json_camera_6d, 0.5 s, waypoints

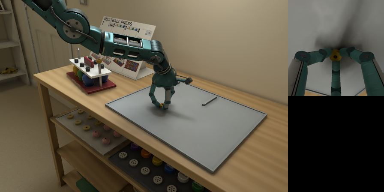R 76 35 885, -3 88 47, -72 30 -62, 18, tips 0 -18 151, 15 8 151, -15 9 151. Base. Camera 468, 3 -88 -47
{"arm": {"position": [0.076, 0.035, 0.885], "rotation": [0.693, 0.358, -0.625, -0.720, 0.304, -0.624], "gripper": 0.018, "thumb": [0.000, -0.018, 0.151], "index": [0.015, 0.008, 0.151], "middle": [-0.015, 0.009, 0.151]}, "base": [0.000, 0.000, 0.000]}

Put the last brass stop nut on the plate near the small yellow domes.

{"arm": {"position": [0.066, -0.012, 0.874], "rotation": [0.747, 0.333, -0.575, -0.663, 0.326, -0.673], "gripper": 0.004, "thumb": [0.000, 0.001, 0.142], "index": [-0.010, -0.005, 0.135], "middle": [0.009, -0.006, 0.136]}, "base": [0.000, 0.000, 0.000]}
